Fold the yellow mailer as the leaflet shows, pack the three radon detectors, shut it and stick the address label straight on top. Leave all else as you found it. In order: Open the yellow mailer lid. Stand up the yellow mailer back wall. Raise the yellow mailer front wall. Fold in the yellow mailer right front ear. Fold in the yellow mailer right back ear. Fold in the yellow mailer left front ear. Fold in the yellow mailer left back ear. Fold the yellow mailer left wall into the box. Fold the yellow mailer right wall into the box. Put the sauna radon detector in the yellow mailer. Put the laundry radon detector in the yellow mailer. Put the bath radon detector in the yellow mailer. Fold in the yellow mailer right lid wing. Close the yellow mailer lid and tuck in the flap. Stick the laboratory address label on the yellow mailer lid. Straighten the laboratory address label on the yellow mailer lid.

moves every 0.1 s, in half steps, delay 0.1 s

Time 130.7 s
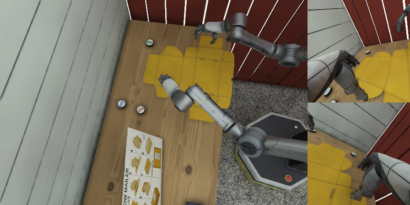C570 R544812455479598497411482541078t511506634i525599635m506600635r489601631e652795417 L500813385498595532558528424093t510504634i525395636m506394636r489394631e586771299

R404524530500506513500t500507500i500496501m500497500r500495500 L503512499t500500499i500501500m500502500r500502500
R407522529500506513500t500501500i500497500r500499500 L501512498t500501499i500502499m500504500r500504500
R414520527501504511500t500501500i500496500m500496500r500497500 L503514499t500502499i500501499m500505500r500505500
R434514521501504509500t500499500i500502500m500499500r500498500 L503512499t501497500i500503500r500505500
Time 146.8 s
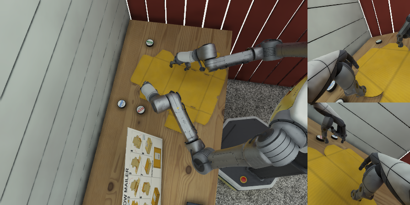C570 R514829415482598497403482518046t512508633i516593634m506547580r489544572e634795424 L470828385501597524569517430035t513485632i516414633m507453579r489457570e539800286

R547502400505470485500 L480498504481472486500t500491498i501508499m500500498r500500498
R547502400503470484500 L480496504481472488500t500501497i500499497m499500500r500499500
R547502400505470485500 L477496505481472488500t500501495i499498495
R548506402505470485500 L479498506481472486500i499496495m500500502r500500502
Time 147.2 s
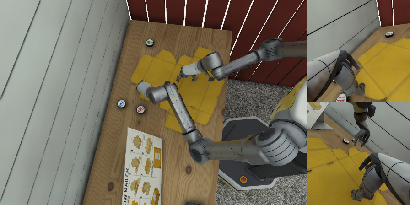C570 R524829394492600498400492496046t512508633i516593634m506547580r489544572e635796424 L466828386507599513583501444034t513484628i516414630m506453579r489456570e536797297

R544518409504474487500 L479498506481472486500t501499495i500502495
R538532422502478488500 L479500506481472486500t501497496i500504495
R522542452501486492500 L477502505481472488500i500505497
R510546482 L477508505481472488500t500498498i500505499
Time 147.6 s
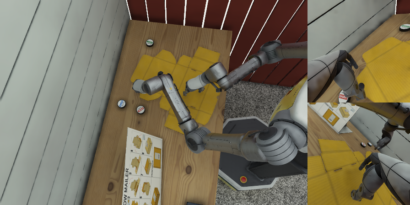C570 R532835379500600500402500481046t512508633i516593634m506547580r489544572e635797421 L462828386517599502592485463031t514482623i516417624m507453580r489457571e531792309

R503540497500498500500 L475522507481474488500
R503528499 L475536507485478489500t500498500
R500520500 L480546504492486493500t500497500
R502520501 L487548502t500499500i501503499
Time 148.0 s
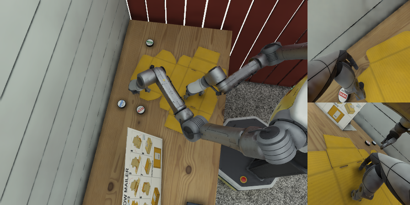C570 R532840378500600500402500480046t512507633i516593634m506547580r489544572e636798420 L457835387526597495594474480027t515480623i517421624m507453580r489457572e528784320

L494532500t500494500i501508498m500500498r500500498
R504522501 Lt500499500i500499500m500500499r501500500
Ri500502501 L500502500t500499500i499497501m500500501r500500501
Rt500502500 Lm500500501r500500501
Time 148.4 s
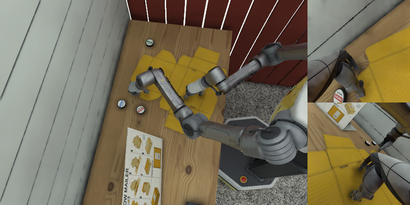C570 R532840378500600500402500480046t512507633i516592634m506547580r489544572e636798420 L456839387525597495595474481023t515477622i517422623m507453580r490457571e528784321

Li500499500
hold
L497502501
Rt500503501i500503501
hold
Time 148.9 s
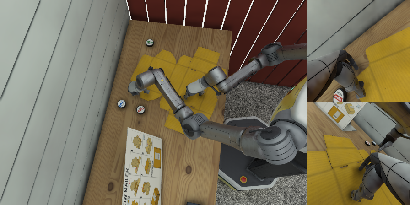C570 R532840378499600500402499480046t512507633i516592635m506547580r489544572e636798420 L456839387525597495595474481024t515478622i517422624m507453580r489457572e528784321

R504522501i500504500
hold
hold
Rt501503500i501505500 L502508501
Rt501504500 L504514501
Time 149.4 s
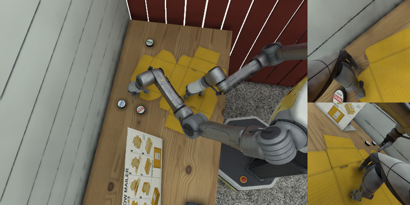C570 R532840378499600500402500480046t512507633i516592635m506547580r489544572e636798420 L456839388525597495595474480024t515478622i517422624m507453580r489457572e528784321

L506518502
Ri501505500 L506518502
L508514501
Ri500506500 L511506497
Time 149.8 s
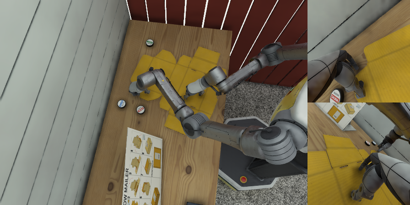C570 R532840378499600500402499480046t512508633i516593635m506547580r489544572e636798420 L457842388525597495595474480024t515478622i517422623m507453580r489457572e529785321

L514502496
L514502496
L514502496
Rt501504500 L514502496
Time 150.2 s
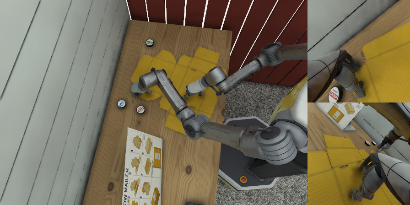C570 R532840378499600500402499480046t512508633i516593635m506547580r489544572e636798420 L459842388525597495595475480024t515478622i517421623m507453580r489457572e531787319

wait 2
Li500505500
Rt501505501i501507500 Li500506500
Li500507500
L503500497
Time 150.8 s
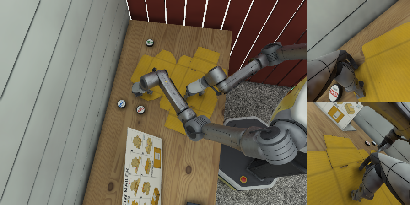C570 R532840378499600500402499480046t512508633i516593635m506547580r489544572e636798420 L460842387525597496595475480026t515478622i516417624m507453580r489457572e531788319

L503492497i501508499
Ri500507499 L503486497i501509499
L503482499i501510498
Rt501505500 L504478499
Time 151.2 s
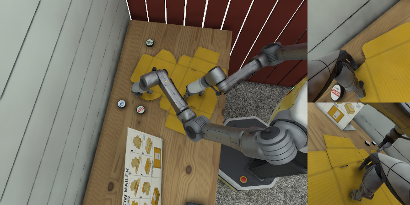C570 R532840378500600500402500480048t512508633i516598634m506547580r489544572e635798420 L460839387525597495595475480026t515478622i516418625m507453580r489457572e531788318

Ri500502500 L507472498i501511497
Ri500501501 L512468495i502511497
Ri500500501 L514466494i502512496
Rt501506500i500500501 L519464493i502513496
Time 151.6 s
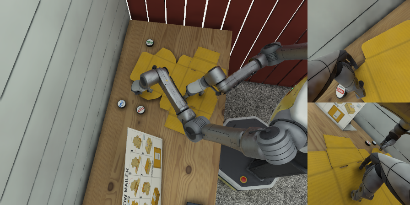C570 R532840378500600500402500480048t512507633i516597634m506547580r489544572e636798420 L461832387524597496595475480026t515478622i516417625m507453580r489457572e531788317

Ri500499500 L521464492i502514496
L526464490i502515496
Rt501507500i500498500 L529466488i502516496
Ri500498501 L533468488i503517495e504508489
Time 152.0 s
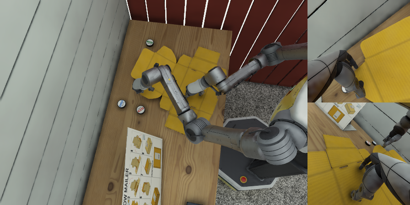C570 R532841378500600500402500480048t512507633i516596634m506547580r489544572e636798420 L465823385524597496595476481026t515478622i516417624m507453580r489457572e531789316

Ri500497501 L531474487i503517495
L511482497
Ri500497500 L488488511
Ri500496500 L474490515i500500501
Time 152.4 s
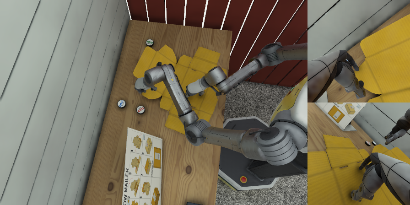C570 R532840378499600500402500480048t512507633i516596635m506547580r489544572e636798420 L467819384525597495595475481018t515478622i519433619m507453580r489457572e531789315

R503516505 L471494512498504499500i498491504
R508492515500502500500t501507501 L466522508500514500500i498489504
R513466531i500495501e510484533 L460548508500524500500
R523460560500504500500t500500501i500498500 L462556507500528500500
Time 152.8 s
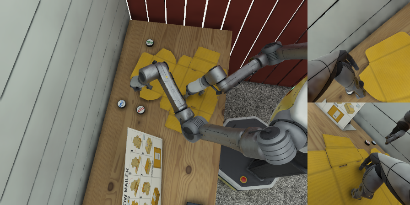C570 R533838381500600500402500481040t513514634i516592635m506547580r489544572e637797423 L460823387525596492592473472024t515478622i517423623m507453580r489457572e526785317

R535476587500506500500t499496500i500501500 L469546505501526503500
R542490604500506500500t499495499 L483528501501516503500
R542494606500504500500 L496510501
R540492603500504500500
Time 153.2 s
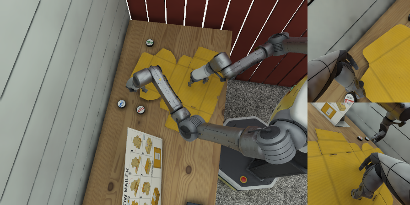C570 R540834401500600500401500484045t512509633i516593635m506547580r489544572e647792434 L455829387524596489588474461024t515478622i517422624m507453580r489457572e524782318

R540494603500506500500
R540494605500506500500
R540494603500506500500
R540494603501506498500
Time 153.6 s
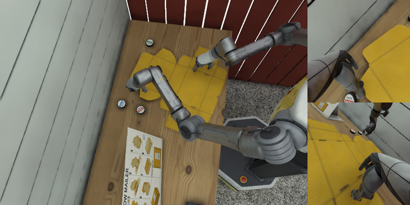C570 R548832423500600500401499488045t512508633i516593635m506547580r489544572e659785445 L455829387524597489588474461024t515478622i517422624m507453580r489457572e524782318

R541494601501506498500
R535494593500504500500
R531494579500504500500
R523494558
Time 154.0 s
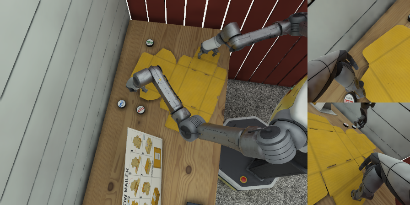C570 R556831443500600500400500491045t512508633i516593635m506547580r489544572e668777452 L455829387524597489588474461024t515478622i517422624m507453580r489457572e524782318

R516496541502502501500
R508500521
R504502506500502500500
hold
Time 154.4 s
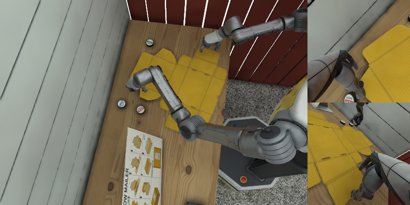C570 R558831449500600500400500493045t512508633i516593635m506547580r489544572e670775454 L455829387523597489588474461024t515478622i517422624m507453580r489457572e524782318

hold
L501500498
hold
R499500497
L503500497
hold
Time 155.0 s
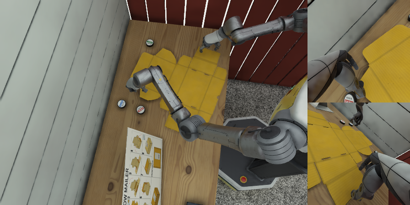C570 R558831448500600500400500493045t512508633i516593635m506547580r489544572e670775453 L455829387523597489588474461024t515478622i517422624m507453580r489457572e524782317

R501500496
hold
R501500498
R501512498
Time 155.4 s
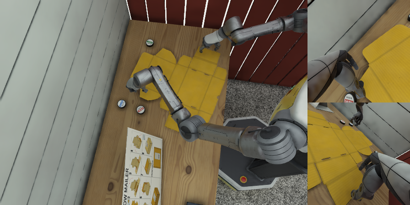C570 R558831448500600500400500493045t512508633i516593635m506547580r489544572e670775453 L455829387523597489588474461024t515478622i517422624m507453580r489457572e524783317

R503534499
R503544499
R502538501
R503528499 L501514498
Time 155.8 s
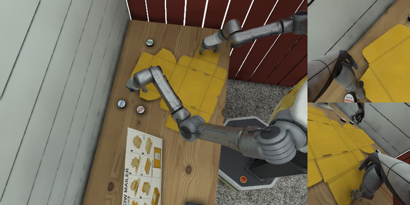C570 R557838448500600500400500493045t512508633i516593635m506547580r489544572e670778451 L455829387523597489588474461024t515478622i517422624m507453580r489457572e524783317

R503522499 L501540498
R501518498 L505558497
R503518499i500501500 L511558497
R504522499 L516540495
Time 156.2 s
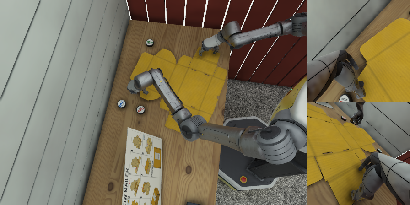C570 R557840448499600500400499493045t512508633i516592635m506547580r489544572e669779450 L456839387524597489588474461024t515478622i517422624m507453580r489457572e526784318

R504522499i500503500 L523514493
L523488493
R504522499 L520472492500502500500
Ri500504500 L513460494
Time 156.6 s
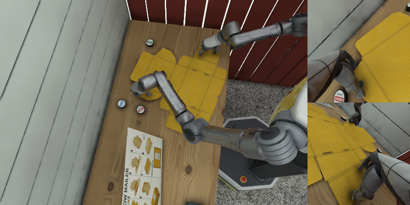C570 R557840448499600500400499493045t512507633i516592634m506547580r489544572e669779450 L461838385523597490588475461024t515478622i517421624m507453580r489457572e529788315

L510456495501504498500
Ri500505500 L510454495501506498500
Rt500502501 L513454494500506500500
L517450493500508500500
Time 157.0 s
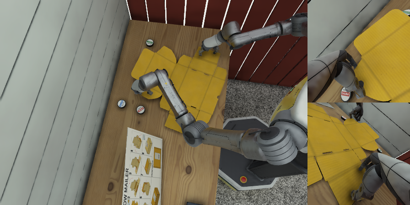C570 R557840448499600500400499493045t512507633i516592634m506547580r489544572e669779450 L463829384523597489587475458024t515478622i517421624m507453580r489457572e529788312

Ri500506501 L523444488500512500500e492502479
Ri500506500 L530442484501516503500e493504470
Ri500507500 L538442479501520504500e500510466
L546440475503522505500i500501499
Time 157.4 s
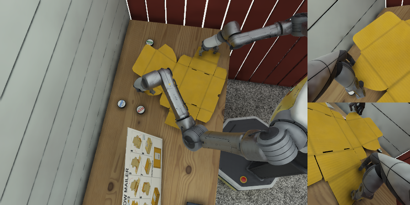C570 R557840448500600500400500493045t512508633i516592634m506547580r489544572e669779450 L469817381519597488582478448025t515478622i517420624m507453580r489457572e528790306

Ri500508500 L553440473504522506500
L560444469506524506500i500503499
Rt500502500i499508500 L568450465508526507500i500504499
Ri499509500 L574458461508526507500i500505499
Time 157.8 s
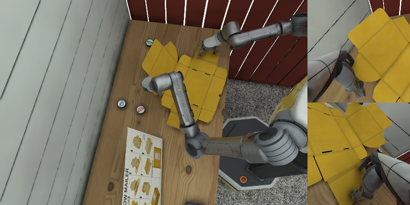C570 R557840448500600500400500492046t512508633i517593635m506547580r489544572e669779450 L481805374511599490573485434026t515478622i516418624m507453580r489457572e532794297

Rt500503500 L576466459508526507500i501506499
Ri498508500 L579474458506526506500i501506499
L580480459507528504500
L582488459506532502500i500504499
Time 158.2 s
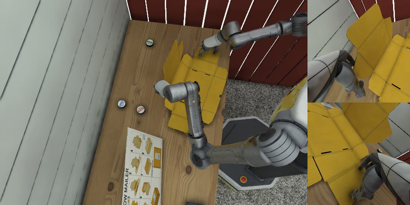C570 R557840448499600500400499492047t512508633i517595635m506547580r489544572e669779450 L497798366503600495560494420024t515478622i517422624m507453580r489457572e538800286

Ri498505499 L580498459502536501500
L577510462499536497500
L570520466495536496500
Ri499502499 L564528472493538496500i500501499
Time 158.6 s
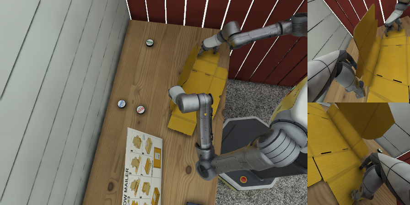C570 R557840448500600500400500492048t512508633i516597634m506547580r489544572e669779450 L513800358501600494538494408023t515478622i517424623m507453580r489457572e544802274

L558534477491538495500
Ri499501500 L549542484491538495500i500499500
Ri499500500 L535550496490536497500
Ri499499501 L521556507490534497500i499498501
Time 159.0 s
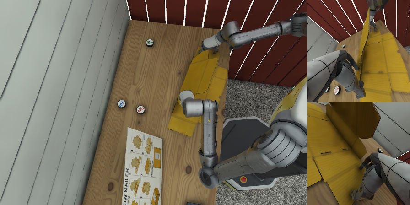C570 R557841448500600500400500492048t512508633i516597634m506547580r489544572e669779450 L523808354501599488511488401023t515478622i517424622m507453580r489457572e546802267

Ri500498501 L513556513492532498500i499498501
Rt501503500 L504554520492528499500i499497502
Ri500498500 L498550527491524501500i499497501
Rt501504500i500497500 L490546530494518500500
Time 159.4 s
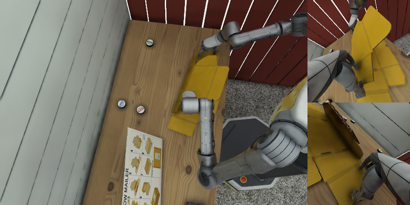C570 R557840448500600500400500492048t512508633i516597634m506547580r489544572e669779450 L524819357498598481491481402024t515478622i517422623m507453580r489457572e543800268

L484540531496514501500
Ri500495501 L481536527498512499500i499498501
L479532527500510500500
Ri500494501 L480532523500506500500e498502520
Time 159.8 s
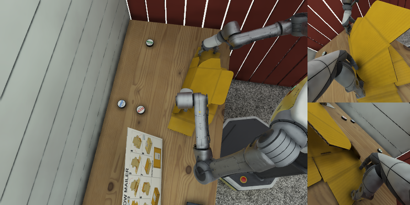C570 R557840448500600500400500492048t512508633i516597634m506547580r489544572e669779450 L521826363496598479481479404024t515478622i517422623m507453580r489457572e539799272

L479526519
Ri501493501 L479524514i499498501
Rt501505501 L477524514
Ri501492500 L484524510i499497501
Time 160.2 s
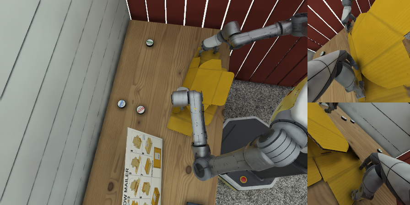C570 R557840448499600500400499493048t512507633i515596635m506547580r489544572e669779450 L516831367496598480480479404024t515478622i517421624m507453580r489457572e539799276

Ri501492500 L499522502
L507518498
Ri502492500
Rt501506500 L496502494
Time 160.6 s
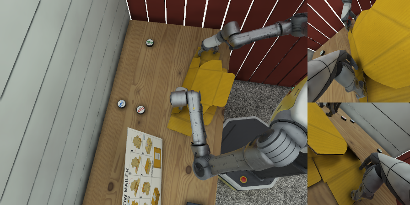C570 R557840448500600500400500493048t512507633i516595634m506547580r489544572e669779450 L515833367496598480481480404024t515478622i517422623m507453580r489457572e539800276

Ri502492500 L479486493i499497502
Ri501492500 L461474479502500501500i499497501
L446464458506498500500i500499500
Ri501491501 L440464439511496497500i500501500
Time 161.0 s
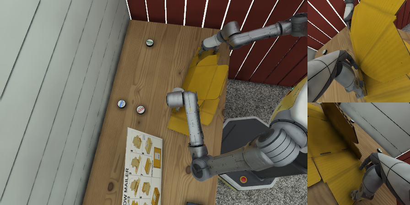C570 R557840448500600500400500493048t512507633i516595634m506547580r489544572e669779450 L508828363496598482481482404025t515477622i516418624m507453580r489457572e535797272

L437462429513494498500i500503499e493480437
L455460425513488498500e509488433
L486456424513480498500i500502499
Rt501507501 L523456430513476500500
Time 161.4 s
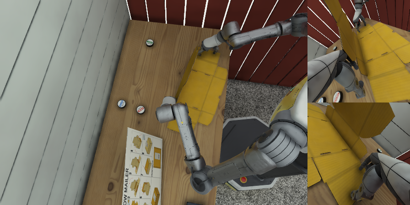C570 R557840448499600500400499493048t511507633i516594635m506547580r489544572e669779450 L500820348499600492489492401024t515478622i517421623m507453580r489457572e537794257

L552458441511472499500
L563466455509472499500
L557474468507476498500
Ri502491500 L538484481504484499500e545514483
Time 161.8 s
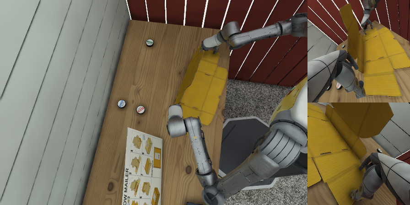C570 R557840448500600500400500493047t512507633i516594635m506547580r489544572e669779450 L510812338500600499508499400024t515478622i517421623m507453580r489457572e550797246

L518492491
hold
hold
Ri501492500
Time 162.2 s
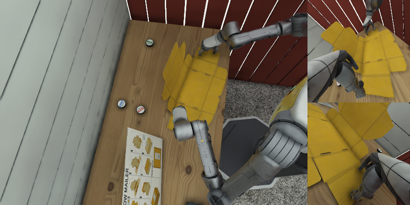C570 R557840448500600500400500493046t512507633i517593635m506547580r489544572e669779450 L512811337500600500511500401024t515478622i517421623m507453580r489457572e553798245

hold
hold
Ri501493500 L501504504
hold
hold
